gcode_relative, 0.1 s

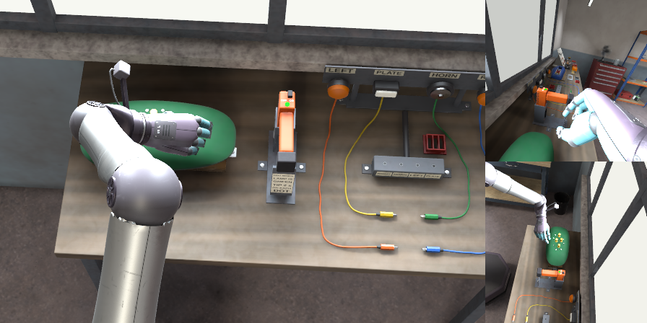R 625 -62 257, 43 -29 -85, -14 -96 26, 12, tips 15 28 125, 15 65 125, 7 44 74, -10 40 66, -22 39 59. Camera -95 -200 1649, 42 3 -90, 9 -100 1

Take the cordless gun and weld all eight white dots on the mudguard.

G91 G1 X5.7 Y-20.3 Z-5.4 A-5.4 B4.0 C1.9 S11.5
